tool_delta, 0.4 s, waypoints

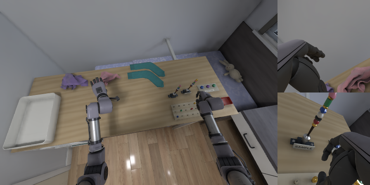R 473 786 309, -4 100 1, 36 0 93, 13, tips 16 27 108, 23 66 110, 5 44 74, -11 40 65, -27 38 59. L -262 655 357, -30 82 49, 31 57 -76, 96, tips 15 12 123, 26 -105 124, 5 -106 125, -16 -106 122, -40 -102 103. Base. Camera 1673, 0 90 43, 100 0 0

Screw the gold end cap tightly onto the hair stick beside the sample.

R471503536500495475499t500499500i500500500m500500499r500500500l500500500 L500500500500500500500 B500500500
